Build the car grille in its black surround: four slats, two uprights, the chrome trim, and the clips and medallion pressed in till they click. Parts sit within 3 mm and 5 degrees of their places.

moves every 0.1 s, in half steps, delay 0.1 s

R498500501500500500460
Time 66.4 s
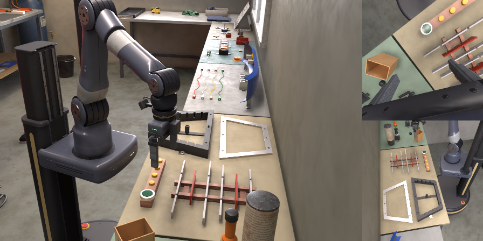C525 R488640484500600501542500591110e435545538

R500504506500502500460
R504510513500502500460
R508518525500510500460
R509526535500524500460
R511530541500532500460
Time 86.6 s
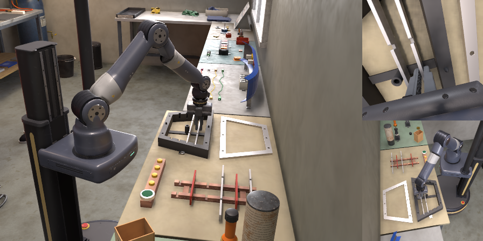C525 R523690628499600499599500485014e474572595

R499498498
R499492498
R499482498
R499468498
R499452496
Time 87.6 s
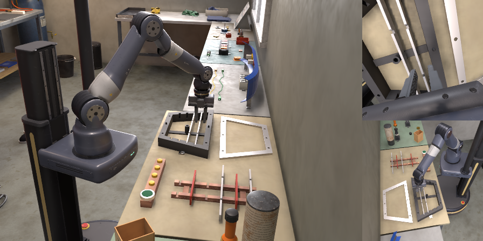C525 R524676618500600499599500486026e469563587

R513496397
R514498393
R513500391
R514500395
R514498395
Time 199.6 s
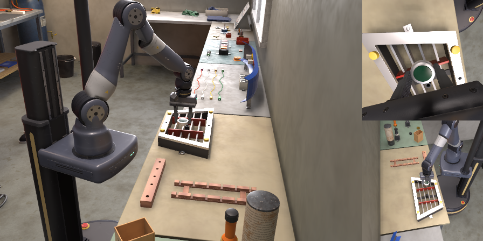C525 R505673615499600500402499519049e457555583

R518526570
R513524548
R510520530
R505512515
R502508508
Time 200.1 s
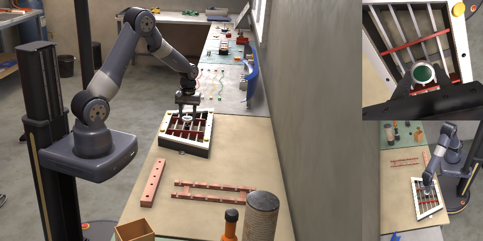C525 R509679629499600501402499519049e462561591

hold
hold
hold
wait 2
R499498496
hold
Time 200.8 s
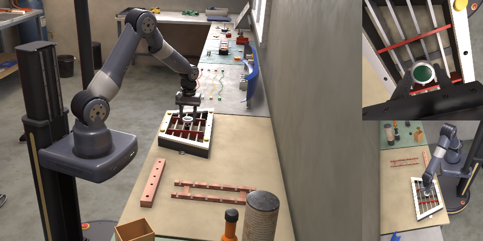C525 R510680631500600501402499519049e463562592

hold
R497498499
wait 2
R499504498
R499510498
R499514498
R497514499
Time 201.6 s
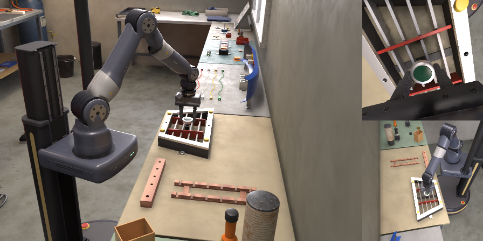C525 R509681630500600501402499519049e463562593

R497516499
R499516498
R499512498
R499506498
R500504500
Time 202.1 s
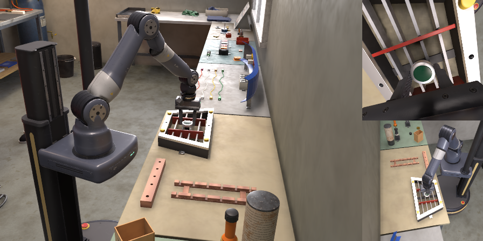C525 R509685630499600501402499519049e465564594

R500504500
hold
hold
R499504498500500500510
R499504498500500500509
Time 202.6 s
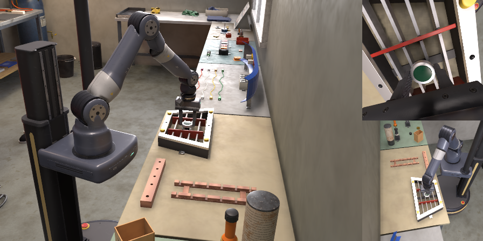C525 R509686630499600501402499519050e465564594

hold
hold
R499492498
R500484500
R498478501
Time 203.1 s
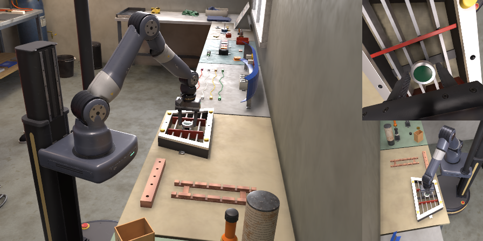C525 R509685630499600501402499519058e465564594

R497478499
R497484499498500501500
R499492498
hold
hold
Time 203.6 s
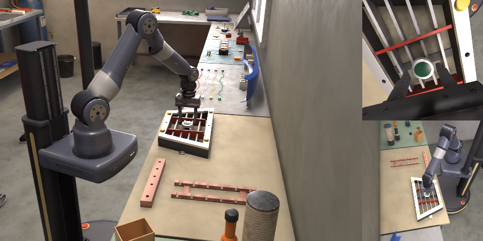C525 R509682630499600500402499519058e464563593

R497498499500502500460
R497498499500502500460
R499498498500500500460
hold
hold
hold
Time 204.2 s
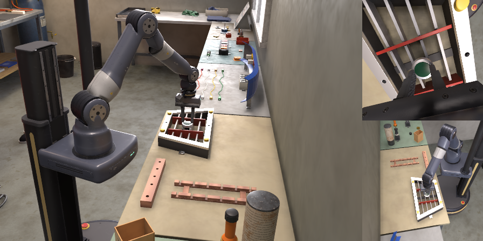C525 R509682630499600500402499520028e464563593

hold
hold
R498504501
R498510501
R499510498
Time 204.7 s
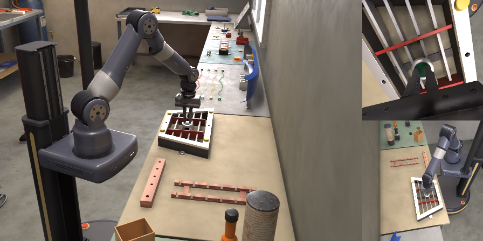C525 R509682630499600500402499520015e464563593

hold
R499504498
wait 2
R499514498
R499522498
R499528498
R499534498
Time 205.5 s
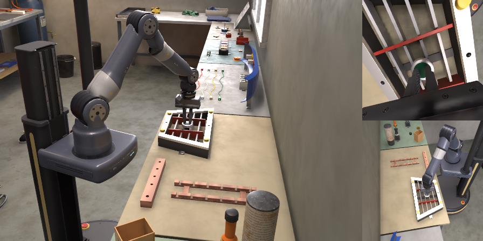C525 R509683630499600500402499520015e464563594

hold
hold
R499524496
R499514496
R499504496
R499496496
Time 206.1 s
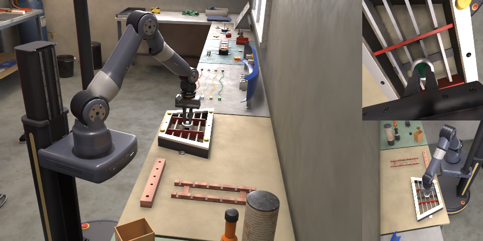C525 R509683630499600500402499520015e464564594

R499486498
R499476498502500499540
R499460498502500499540
R499444498500500500540
R499428498500500500540
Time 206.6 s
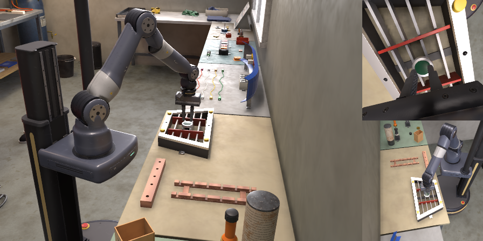C525 R509678630499600501402499520029e462561592

R497418499500500500540
R497424499500500500540
R499438498500500500540
R499456498500500500540
R499470498500500500536
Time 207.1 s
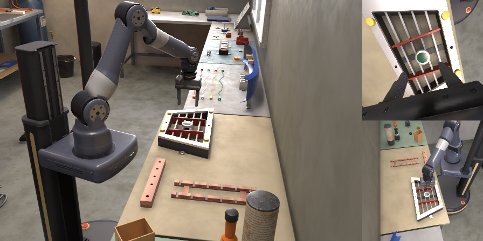C525 R509659630499600500402499520074e454554586

R497486499
hold
R499500498
hold
hold
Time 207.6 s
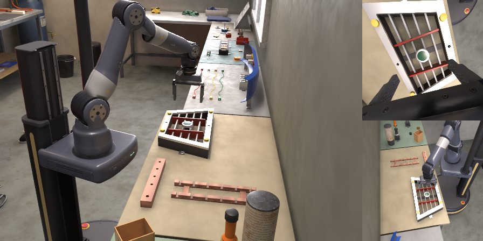C525 R509655630499600500402499520110e453553585

hold
hold
hold
hold
hold
